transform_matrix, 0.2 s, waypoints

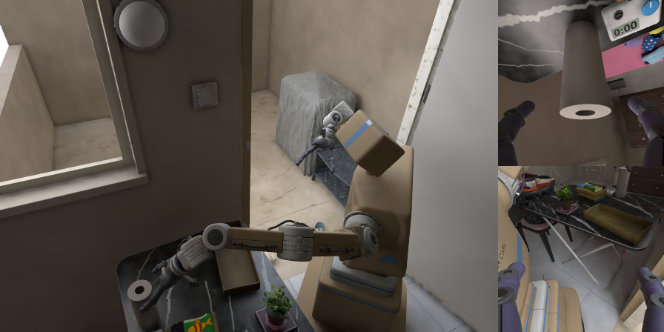R 289 -80 887, 6 88 -47, 99 -13 -10, 126, tips 0 -74 146, 0 74 147. L 609 631 837, 62 21 -76, -33 95 0, 110, tips 0 64 147, 0 -63 147. Camera 122 1077 1742, 29 -74 -60, -93 -38 1
right matrix: 0.153 0.986 0.065 0.289 0.459 -0.129 0.879 -0.080 0.875 -0.104 -0.472 0.887; gripper: 0.126; thumb: 0.000 -0.074 0.146; index: 0.000 0.074 0.147
left matrix: -0.716 -0.326 0.617 0.609 -0.247 0.945 0.213 0.631 -0.653 0.000 -0.758 0.837; gripper: 0.110; thumb: 0.000 0.064 0.147; index: 0.000 -0.063 0.147

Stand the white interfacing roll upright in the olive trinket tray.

right matrix: 0.140 0.988 0.070 0.289 0.456 -0.127 0.881 -0.080 0.879 -0.091 -0.468 0.887
left matrix: -0.715 -0.323 0.620 0.627 -0.248 0.946 0.208 0.637 -0.654 -0.005 -0.757 0.809; gripper: 0.096; thumb: 0.000 0.058 0.146; index: 0.000 -0.052 0.146
